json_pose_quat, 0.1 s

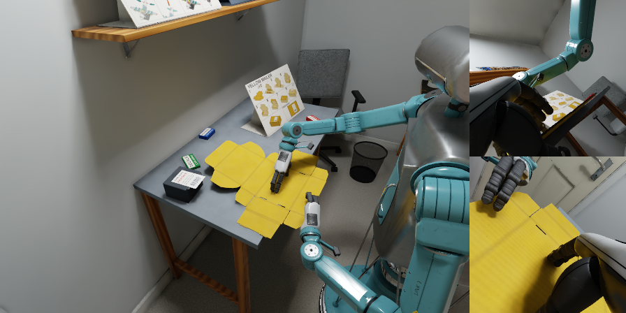R 508 -8 14, 1 4 -100, 2 100 4, 96, tips 15 -14 122, 21 104 125, 4 105 125. L 364 54 2, 33 -77 -55, -21 50 -84, 52, tips 15 -14 124, 21 -81 126, 4 -80 125. Base. Camera 239 736 734, 44 -67 -60, -85 -52 -5
{"right": {"position": [0.508, -0.008, 0.014], "rotation": [0.007, 0.008, 1.000, 0.018], "gripper": 0.096, "thumb": [0.015, -0.014, 0.122], "index": [0.021, 0.104, 0.125], "middle": [0.004, 0.105, 0.125]}, "left": {"position": [0.364, 0.054, 0.002], "rotation": [0.095, -0.175, 0.861, -0.467], "gripper": 0.052, "thumb": [0.015, -0.014, 0.124], "index": [0.021, -0.081, 0.126], "middle": [0.004, -0.080, 0.125]}, "base": [0.000, 0.000, 0.000]}

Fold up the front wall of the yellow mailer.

{"right": {"position": [0.507, -0.009, 0.005], "rotation": [0.003, 0.008, 1.000, 0.014], "thumb": [0.016, -0.012, 0.123], "index": [0.021, 0.106, 0.125], "middle": [0.004, 0.107, 0.126]}, "left": {"position": [0.365, 0.054, 0.004], "rotation": [0.095, -0.175, 0.862, -0.466], "thumb": [0.014, -0.014, 0.124], "middle": [0.004, -0.081, 0.125]}}
